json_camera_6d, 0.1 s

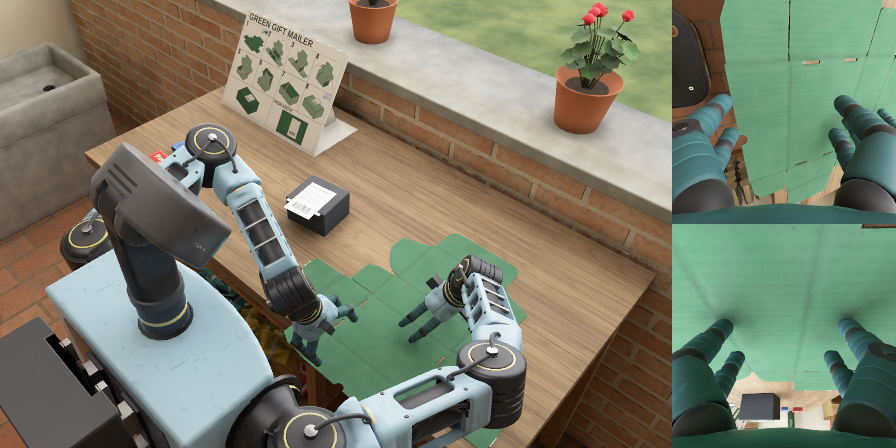R 190 195 1275, -32 44 84, -70 49 -52, 95, tips 18 -54 132, 19 57 131, -19 50 133, -19 -50 133. L -15 217 1180, 27 48 84, 64 -74 21, 92, tips 19 54 131, 19 -55 131, -19 -55 131, -19 55 131. Base. Camera 1045, 0 -72 -69
{"right": {"position": [0.190, 0.195, 1.275], "rotation": [0.645, 0.749, -0.151, -0.696, 0.494, -0.521], "gripper": 0.095, "thumb": [0.018, -0.054, 0.132], "index": [0.019, 0.057, 0.131], "middle": [-0.019, 0.050, 0.133], "ring": [-0.019, -0.050, 0.133]}, "left": {"position": [-0.015, 0.217, 1.180], "rotation": [-0.717, -0.478, 0.507, 0.641, -0.738, 0.210], "gripper": 0.092, "thumb": [0.019, 0.054, 0.131], "index": [0.019, -0.055, 0.131], "middle": [-0.019, -0.055, 0.131], "ring": [-0.019, 0.055, 0.131]}, "base": [0.000, 0.000, 0.000]}

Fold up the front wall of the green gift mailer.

{"right": {"position": [0.188, 0.215, 1.292], "rotation": [0.647, 0.748, -0.152, -0.696, 0.497, -0.518], "gripper": 0.099, "thumb": [0.019, -0.058, 0.131], "index": [0.019, 0.057, 0.131], "middle": [-0.019, 0.057, 0.131], "ring": [-0.019, -0.058, 0.132]}, "left": {"position": [-0.018, 0.227, 1.183], "rotation": [-0.717, -0.480, 0.505, 0.634, -0.751, 0.186], "gripper": 0.084, "thumb": [0.019, 0.049, 0.131], "index": [0.019, -0.050, 0.131], "middle": [-0.019, -0.050, 0.131], "ring": [-0.019, 0.050, 0.131]}, "base": [0.000, 0.000, 0.000]}
